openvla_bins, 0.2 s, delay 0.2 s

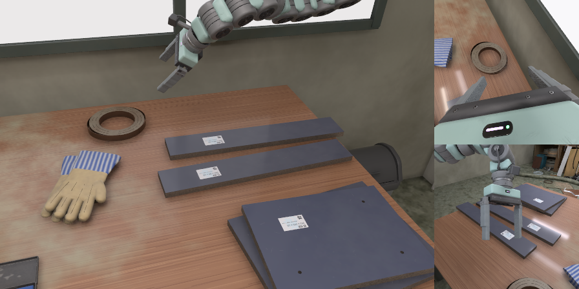R -159 -215 1204, -62 42 66, -2 -85 52, 110. Camera 1525, 4 -81 -59

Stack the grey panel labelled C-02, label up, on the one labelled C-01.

163 146 133 120 126 117 255
